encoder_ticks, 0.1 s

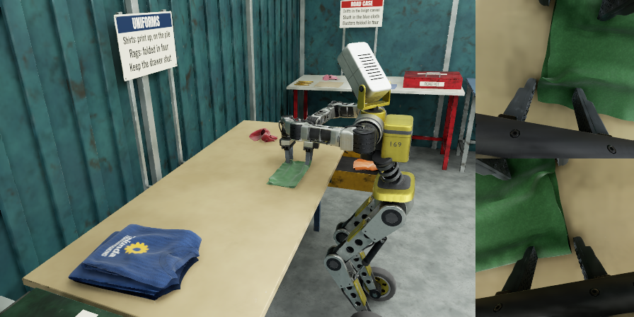R joints 76 43 -85 125 75 -90 81, 350 -122 844, 7 3 -100, 2 -100 -3, 52. L joints 88 -15 -99 51 96 -85 -114, 454 -119 843, -7 3 -100, -1 100 3, 52. Torso joints 348. Base. Camera -102 1711 1620, 40 -84 -37, -91 -41 -5
2909,2534,1078,3472,2900,1027,2968,52,3046,1880,926,2629,3143,1077,752,52,348,0,0,2048

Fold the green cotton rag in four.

2907,2534,1077,3472,2897,1028,2968,52,3043,1880,925,2627,3141,1078,751,52,348,0,0,2048
